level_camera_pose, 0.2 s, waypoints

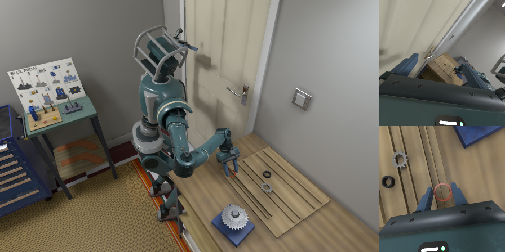R 207 988 776, 24 87 -44, -88 0 -47, 44. L 5 654 1525, 79 7 -61, -53 -42 -74, 110. Base. Camera 1063, -1 66 75, 100 1 0
R552747444524587456412500453044 L501663631579507439447458426110 B500500500

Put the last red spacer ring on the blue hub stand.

R551743431524586456412500453041
